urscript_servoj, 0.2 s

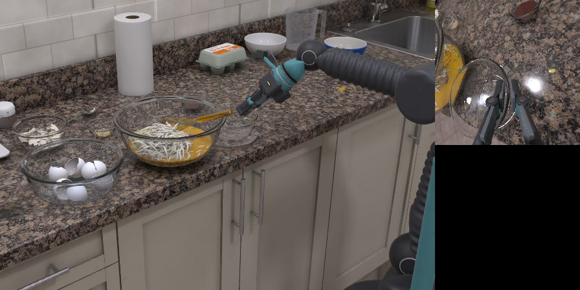R joints -28 -13 92 7 56 -158, 475 247 972, 58 42 -70, 20 -90 -38, 8. Torso joints 148. Camera -651 1357 1633, 67 -60 -44, -67 -75 1
servoj([-0.4861, -0.2193, 1.6001, 0.1266, 0.9733, -2.7553])
rq_move(233)
set_torso([0.148])

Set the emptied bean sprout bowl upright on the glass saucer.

servoj([-0.4850, -0.2202, 1.6015, 0.1291, 0.9718, -2.7564])
rq_move(191)
